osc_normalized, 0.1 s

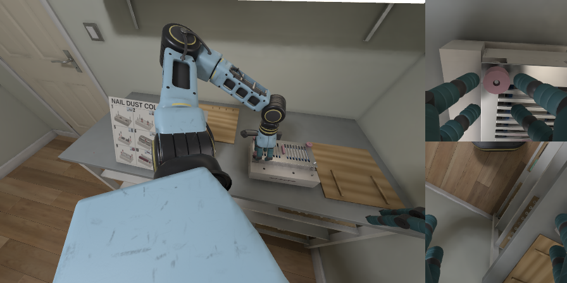R 411 -21 275, 0 0 -100, 0 100 0, 112, tips 19 -66 131, 19 66 131, -19 66 131, -19 -66 131. L 375 348 101, 8 -4 -100, 42 91 0, 32, tips 18 24 131, 19 -24 131, -19 -24 131, -19 24 131. Base. Head 72 49. Camera 77 76 577, 20 63 -75, 95 -30 0

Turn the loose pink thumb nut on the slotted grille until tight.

[0.000, 0.000, 0.000, 0.000, 0.000, 0.000, -1.00, 0.000, 0.000, 0.000, 0.000, 0.000, 0.000, 0.000, 0.000, 0.000, 0.000, 0.000, 0.000, -0.003, 0.022, -0.001, 0.001, 0.003, 0.338, 0.43, 0.000, 0.000, 0.000, 0.000, 0.000, 0.000, 0.000, 0.000, 0.000, 0.000, 0.000, 0.000, 0.000, 0.000, 0.000, 0.000, 0.000]
